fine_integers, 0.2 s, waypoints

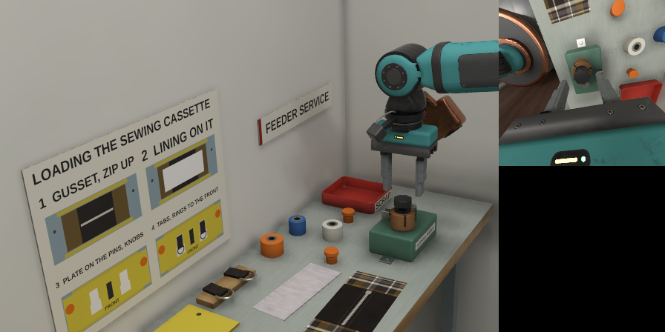R 571 68 137, 0 -1 -100, 98 20 0, 52. Camera -63 1067 661, 67 -64 -37, -71 -70 -7
57088,6808,13725,19799,24336,-48,5186

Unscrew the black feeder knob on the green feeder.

57112,6764,11457,19787,24317,-38,5186
